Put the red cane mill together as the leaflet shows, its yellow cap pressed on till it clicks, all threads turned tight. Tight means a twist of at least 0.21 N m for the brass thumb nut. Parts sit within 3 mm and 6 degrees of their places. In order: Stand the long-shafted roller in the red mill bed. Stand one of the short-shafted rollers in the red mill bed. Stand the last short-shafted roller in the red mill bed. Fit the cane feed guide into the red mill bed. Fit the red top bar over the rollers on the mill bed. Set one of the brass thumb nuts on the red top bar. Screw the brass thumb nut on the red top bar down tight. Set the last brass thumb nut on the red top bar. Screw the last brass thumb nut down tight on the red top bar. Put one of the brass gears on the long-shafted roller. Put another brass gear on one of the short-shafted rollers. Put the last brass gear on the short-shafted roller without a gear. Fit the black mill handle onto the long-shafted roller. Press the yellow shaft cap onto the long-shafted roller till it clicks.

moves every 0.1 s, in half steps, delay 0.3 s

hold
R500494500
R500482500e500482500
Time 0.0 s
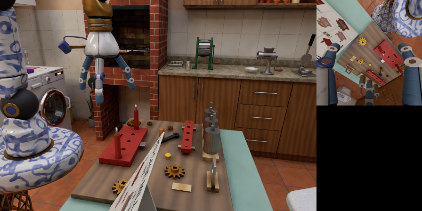C521 R465542388500600500491500600142t500418647i571541647m429541647e387480411

R500472500e500468500
R500474500e500470500
R500486500e500484500
hold
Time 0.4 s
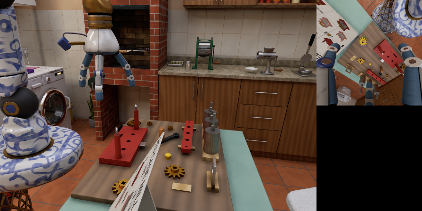C521 R465539388500600500491500600142t500418647i571541647m429541647e387478411

hold
hold
B502505496
B505515489
B509528480
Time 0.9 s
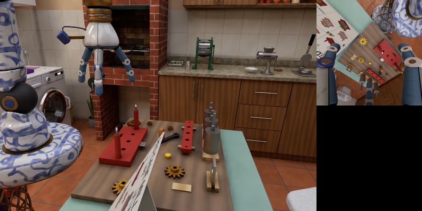C521 R465536388500600500491500600142t500418647i571541647m429541647e387474411

B512539471
B517549462
B518554459
B518556459
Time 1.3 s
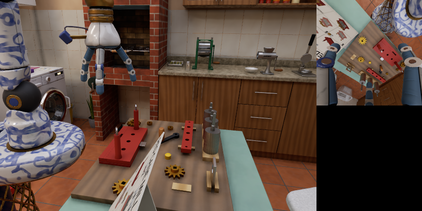C521 R467536392500600500494500600142t500418647i571541647m429541647e388474417

B519555460
B519551462
B516545466
B512536472
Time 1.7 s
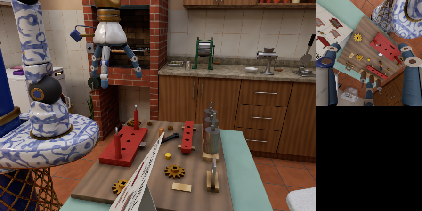C521 R469536404500600500506500600142t500418647i571541647m429541647e391474438

B508526481
B504514490
hold
hold
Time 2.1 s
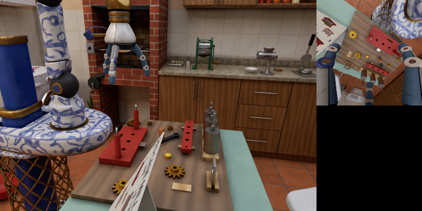C521 R473536414500600500516500599142t500418647i571541647m429541647e399474457

hold
hold
hold
hold
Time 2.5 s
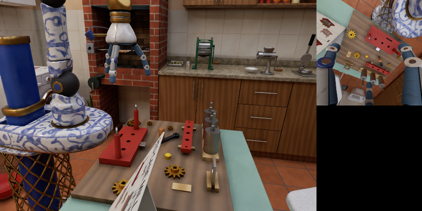C521 R474536415500600500518500598142t500418647i571541647m429541647e405474459

hold
hold
hold
R515496503500502500500t500503500i498499500m502499500
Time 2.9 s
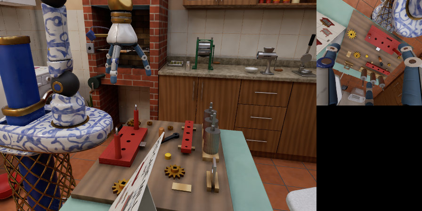C521 R474536416500600500518500598142t500418647i571541647m429541647e405474459

R538494509500506500500t500508500i493496500m507496500
R571508513500512500500t500512500i490494500m510494500
R597526518500518500500t500511500i491495500m509495500
R609538522500520500500t500508500i491495500m509495500
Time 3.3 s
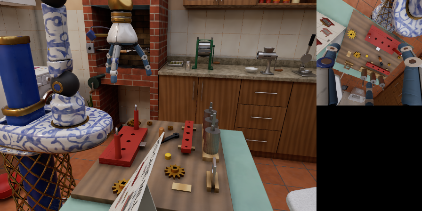C521 R475536416500600500519500598142t500419647i570541647m430541647e406474459

R613542522499520497500t500506500i491495500m509495500
R613544522499520497500t500505500i491495500m509495500
R612546524499520497500t500505500i491495500m509495500
R611548523499520497500t500506500i491495500m509495500
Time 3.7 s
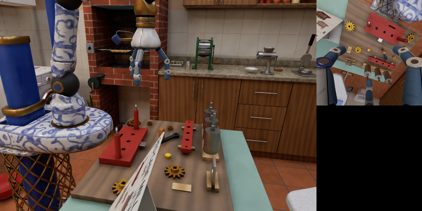C521 R494540420499600500530500595120t500432647i559534647m441534647e423477457

R611548523499520497500t500507500i491494500m509494500
R612548521499520497500t500508500i490494500m510494500
R611550523499520497500t500508500i490494500m510494500
R605554521499520497500t500508500i490494500m510494500
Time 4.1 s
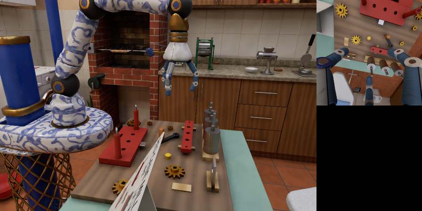C521 R520551425499600500544500590099t500439647i548528647m452528647e444485455

R597554518499520497500t500508500i489494500m511494500
R569548513499514497500t500509500i489494500m511494500
R537538506501508496500t500512499i495497499m505497499
R513522502t500512499i496498499m504498499
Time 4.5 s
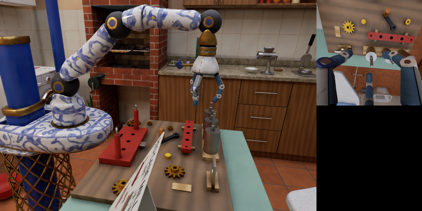C521 R544562430499600500558501582074t500449647i537521647m463521647e466503453

R504510501t500512500
R499502502500500500500t500504499i490494497m510494497
Rt500501500i499499500m501499500
R498498499t500502500i499500500m501500500
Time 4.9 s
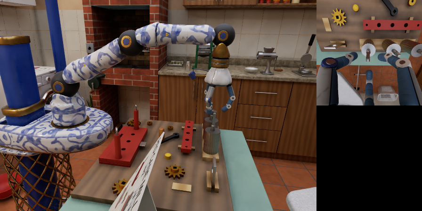C521 R554571431500600500564500577052t500462646i528516646m472516646e475516452

Rt500512498i491495497m509495497
Rt500501500i502501501m498501501
Rt500499500
Rt500496501m493504502
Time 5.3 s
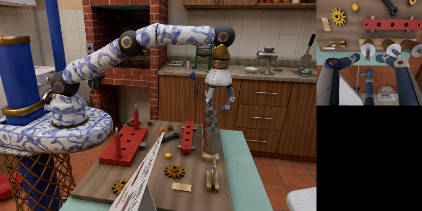C521 R554571432500600500564500577042t500467646i524514646m476514646e475517452

R497498501t500499501
R494498501
hold
hold
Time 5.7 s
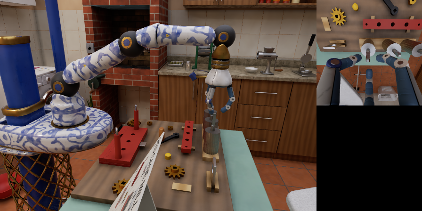C521 R554571432500600500564500577041t500470646i524514646m476514646e476517452

R498498499
hold
R498508499t500505500i496498500m504498500
R498526496
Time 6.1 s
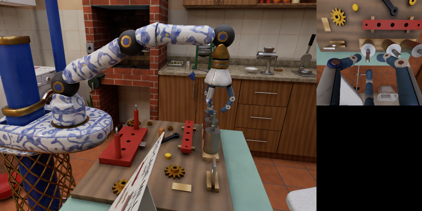C521 R554571432500600500564500577044t500470647i525515647m474515646e475516452

R498544496500502500500t500505500i496498500m504498500
R498556496t500505500i496497500m504498500
R497556498t500505500i496497500m504498500
R498546499t500505500i496497500m504498500
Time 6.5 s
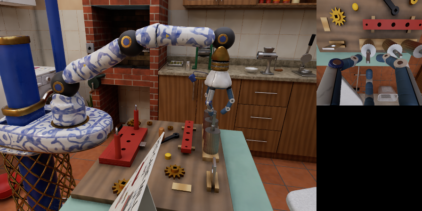C521 R554574431500600500564500577038t500473647i523513647m476514646e475516452

R498532499t500505500i495498500m504497500
R498518499t500505500i495498500m504497500
R497508501t500505500i495498500m504497500
R497502501t500505500i495497500m504498500
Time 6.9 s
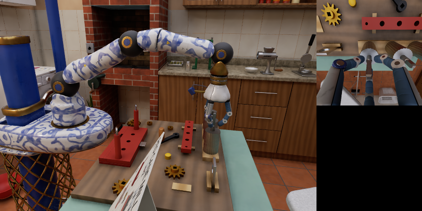C521 R554585431499600500564500577027t500479647i519510647m481512647e476517452

Rt500505500i496497500m504498500
Rt500500499i495497500m504498500
Rt500500499i500500499m504498500
Rm502499500
